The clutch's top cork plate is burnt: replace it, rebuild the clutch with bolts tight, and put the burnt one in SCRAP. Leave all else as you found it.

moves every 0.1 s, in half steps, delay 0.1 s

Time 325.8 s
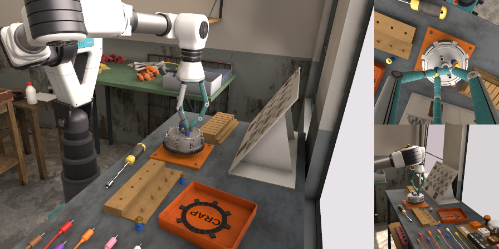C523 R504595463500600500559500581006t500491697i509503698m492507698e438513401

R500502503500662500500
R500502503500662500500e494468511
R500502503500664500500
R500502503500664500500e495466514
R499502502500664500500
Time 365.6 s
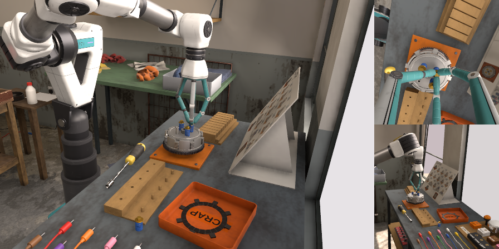C523 R507595472500600500577500436006t500491698i508504698m491505698e442499412

R499502502498662499500
R499502502500662500500
R499502502500636500500e494460531
R499502502500588500500
hold
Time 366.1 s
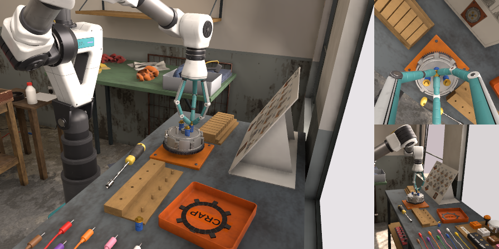C523 R507595471500600500481500402006t500491698i508504698m491505698e440490418

hold
hold
hold
R498500503t500509497i486493494
R498496503500492500500t500506498i490495496m510494496
R498494503500450500500t500499500i498500499m502499499
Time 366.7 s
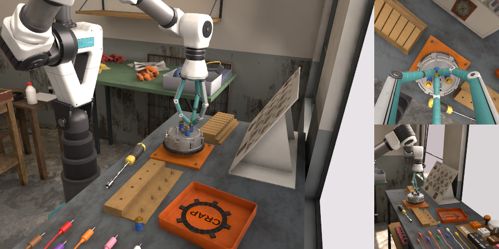C523 R507595471500600500470500404006t500491698i508504698m491505698e440487420

R498492503500402500500t500495502i504503501m497502501
R498492503500362500500t500495502i505503501m496502501e505546464
R499494502500344500500t500496502m496503502e507548465
R500496503498340499500t500499500m498501501
R500498503500338500500
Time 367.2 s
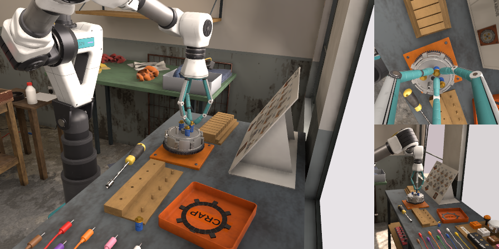C523 R507594472500600500542500409017t500485700i513507699m487508700e440493415

R499498502500338500500m501500500e506550469
R499498502500338500500
R499498502500338500500
R499498504500338500500e507544481
R499498504500338500500
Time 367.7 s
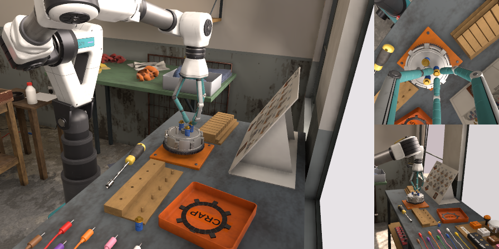C523 R507594471500600500600500499016t500486699i513507699m488508700e442503410

R500498503500338500500e505534486
R499498502500338500500
R499498502498338499500
R499498504498338499500e505540486
R499498504500338500500
